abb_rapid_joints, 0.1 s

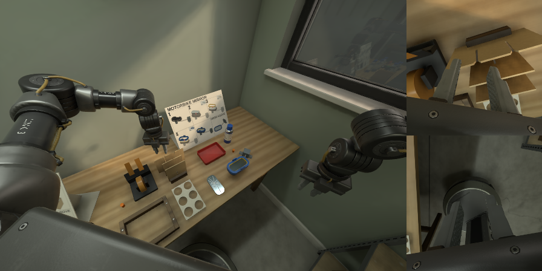R joints 110 44 -118 129 -71 3 12, 418 -291 241, 0 0 -100, -34 -94 0, 31. L joints 96 45 -113 103 -70 0 -16, 500 336 166, -1 0 -100, 28 -96 0, 35. Torso joints 829. Base. Camera 128 20 727, 68 17 -71, 24 -97 0
T_ROB_R: MoveAbsJ [110.3,43.6,-117.8,129.0,-70.7,2.9,12.2], vmax, fine, tool0;
T_ROB_R: g_MoveTo 30.7;
T_ROB_L: MoveAbsJ [95.6,44.5,-113.1,103.1,-70.4,0.0,-15.9], vmax, fine, tool0;
T_ROB_L: g_MoveTo 35.3;
Set_torso [829.3];
Set_base [0.0,0.0,0.0];

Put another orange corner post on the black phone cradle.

T_ROB_R: MoveAbsJ [110.5,43.6,-117.8,129.0,-70.7,3.1,12.1], vmax, fine, tool0;
T_ROB_L: MoveAbsJ [93.3,41.5,-116.6,88.9,-65.6,2.9,-26.6], vmax, fine, tool0;
Set_torso [828.1];
